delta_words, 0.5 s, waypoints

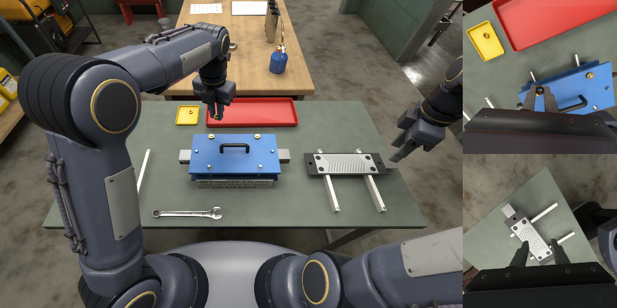R 429 437 316, 0 100 0, -50 0 -87, 45. L -46 459 468, 0 100 0, 90 0 -44, 16. Base. Head 0 55. Camera 1453, 0 82 57, 100 0 0

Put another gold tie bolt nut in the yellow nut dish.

R right 0 tipaway 0 L left 90 down 51 away 103 cw 45 close 16 B500500500
